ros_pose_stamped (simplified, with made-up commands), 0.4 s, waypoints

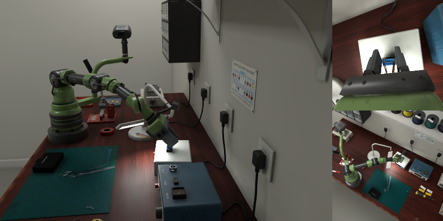R 547 88 104, 52 41 -75, 61 -79 0, 33. Camera 1152 -668 543, -61 73 -32, 77 64 -2
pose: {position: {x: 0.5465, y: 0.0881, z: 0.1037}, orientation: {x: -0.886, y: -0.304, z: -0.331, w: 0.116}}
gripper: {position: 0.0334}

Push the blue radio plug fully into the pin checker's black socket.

pose: {position: {x: 0.5466, y: 0.0882, z: 0.1043}, orientation: {x: -0.887, y: -0.304, z: -0.329, w: 0.114}}
gripper: {position: 0.0005}
